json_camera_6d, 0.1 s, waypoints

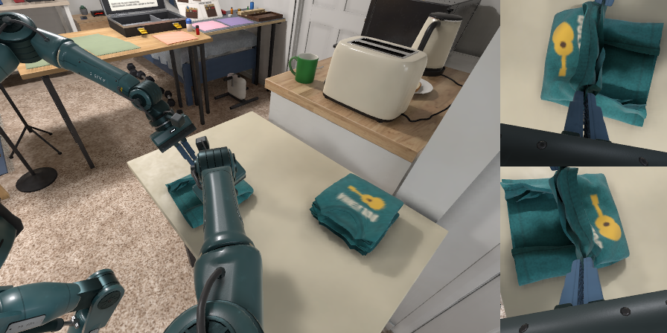R -71 64 640, -5 31 95, 77 -60 24, 3. L -164 -18 724, 45 76 47, -76 60 -25, 4. Base. Camera 553, 3 -74 -67
{"right": {"position": [-0.071, 0.064, 0.640], "rotation": [-0.639, -0.742, 0.206, 0.768, -0.595, 0.237], "gripper": 0.003}, "left": {"position": [-0.164, -0.018, 0.724], "rotation": [0.470, 0.245, -0.848, -0.758, 0.604, -0.245], "gripper": 0.004}, "base": [0.000, 0.000, 0.000]}

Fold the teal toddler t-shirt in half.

{"right": {"position": [-0.076, 0.069, 0.641], "rotation": [-0.653, -0.730, 0.202, 0.757, -0.622, 0.200], "gripper": 0.002}, "left": {"position": [-0.169, -0.013, 0.726], "rotation": [0.451, 0.254, -0.856, -0.749, 0.629, -0.208], "gripper": 0.002}, "base": [0.000, 0.000, 0.000]}
